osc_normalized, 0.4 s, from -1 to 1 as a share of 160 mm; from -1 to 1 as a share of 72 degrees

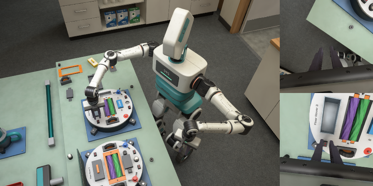R 603 -167 128, 0 0 -100, -92 38 0, 22. L 382 399 208, 0 0 -100, 32 -95 0, 25. Base. Camera 948 705 1440, -41 -50 -77, -77 64 -1

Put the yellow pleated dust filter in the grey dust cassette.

[-0.282, -0.518, 0.043, -0.004, 0.000, 0.046, 0.61, 0.000, 0.000, 0.000, 0.000, 0.000, 0.000, 0.61, 0.000, 0.000, 0.000]
